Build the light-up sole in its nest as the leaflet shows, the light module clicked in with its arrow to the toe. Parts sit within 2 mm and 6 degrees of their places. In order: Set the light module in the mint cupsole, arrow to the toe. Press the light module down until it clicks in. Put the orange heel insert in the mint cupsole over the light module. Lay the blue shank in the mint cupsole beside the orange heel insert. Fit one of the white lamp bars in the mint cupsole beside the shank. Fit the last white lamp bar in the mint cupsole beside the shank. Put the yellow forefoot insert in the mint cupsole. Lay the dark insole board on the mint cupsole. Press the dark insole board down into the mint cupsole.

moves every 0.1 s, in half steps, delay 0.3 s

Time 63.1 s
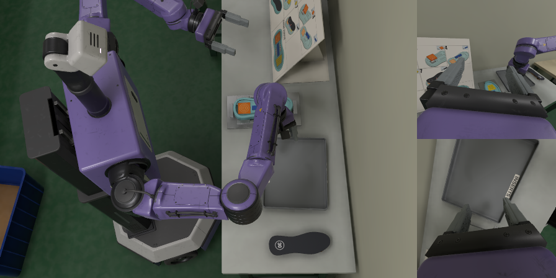C567 R513851383518594470413500450072e483782322 L485800453591511460459505409094e365788521

R507498392489454491500
R505498394491454491500
R505498394491454489500
R505500394491454489500
R505500394493454487500
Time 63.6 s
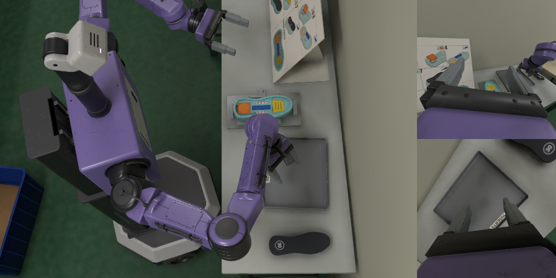C567 R515850360534590471435500424072e476779300 L485800453591511460459505409094e366788521

R505502396493454487500
R505502396495454487500
R504504398495454485500
R504506398495454485500
R504510400495454485500e341592443
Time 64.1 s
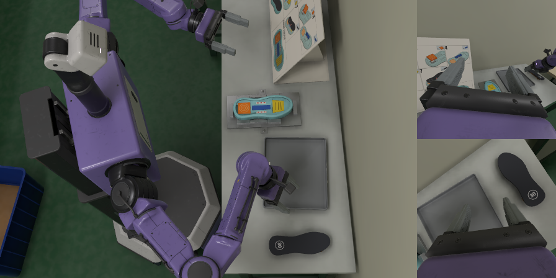C567 R516850338549585481463500407072e458783277 L485800453591511460459505409094e366788521

R504514402497456486500e345578464
R503522408499466490500e367560480
R500526420499476492500
R500528446499486494500
R499528470
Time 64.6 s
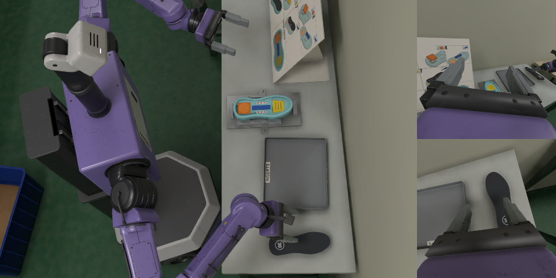C567 R517852318561579497495500400072e427801261 L485800453591511460459505409094e366788521

R501520488
R500510496500500500500
R500504500
hold
hold
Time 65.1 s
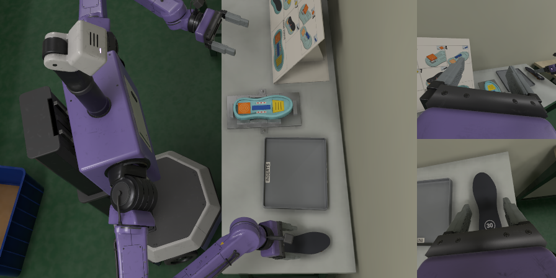C567 R517857309563577502504500400072e414806260 L485800453591511460459505409094e366788521

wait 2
R504510500
R508520501
R510528501
R508528501
R504524500
R502516502
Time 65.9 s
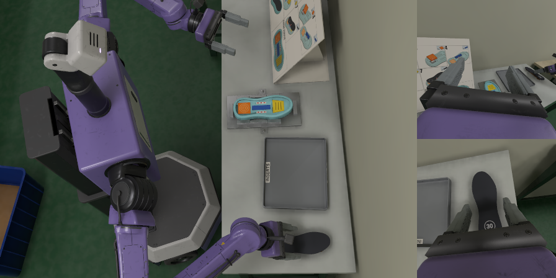C567 R517858309563578502504500400072e414806260 L485800453591511460459505409094e366788521

hold
R500504500
hold
hold
R500500500500500500473
